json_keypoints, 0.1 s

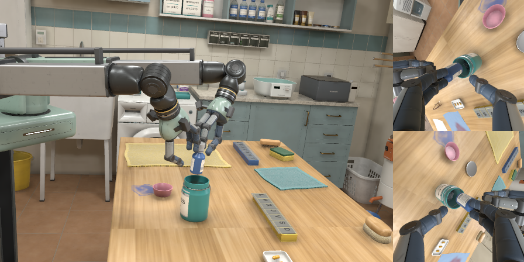R 636 268 197, 0 55 -83, 0 83 55, 40, tips 0 -29 145, 12 29 147, -12 28 147. L 633 362 197, 2 -55 -83, -2 83 -55, 40, tips 0 29 146, 12 -28 147, -12 -28 147. Camera 1208 -517 522, -55 79 -26, 81 59 8
{"right": {"points": [636.4, 202.0, 296.6, 636.2, 243.3, 180.0, 636.2, 293.4, 213.2], "thumb": [0.0, -28.8, 145.3], "index": [11.5, 28.6, 147.0], "middle": [-11.5, 28.2, 147.0]}, "left": {"points": [631.6, 428.3, 297.2, 632.8, 386.8, 180.8, 634.1, 337.2, 213.6], "thumb": [0.0, 28.8, 145.6], "index": [11.5, -28.1, 146.6], "middle": [-11.5, -27.5, 147.3]}}

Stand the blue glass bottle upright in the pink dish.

{"right": {"points": [617.2, 217.7, 297.0, 615.2, 252.2, 176.4, 612.0, 313.7, 216.4], "index": [11.5, 28.8, 147.0], "middle": [-11.5, 54.2, 147.1]}, "left": {"points": [607.6, 426.1, 297.5, 609.5, 391.1, 177.1, 612.8, 330.3, 216.7], "thumb": [0.0, 29.1, 145.7], "index": [11.5, -27.3, 146.6], "middle": [-11.5, -52.9, 147.5]}}
